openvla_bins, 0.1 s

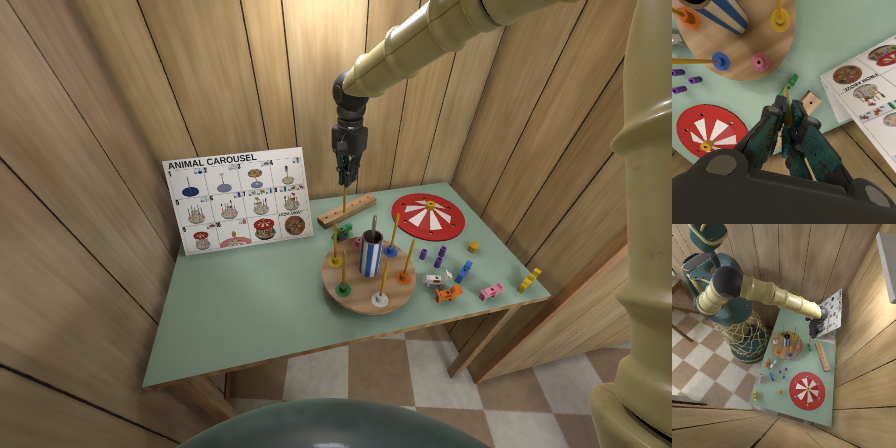R 34 -133 765, -1 73 69, -84 -38 40, 6. Base. Head 3 43. Camera 674, 0 -73 -68

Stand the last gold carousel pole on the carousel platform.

138 142 122 128 128 128 0 128 128 128 128 128
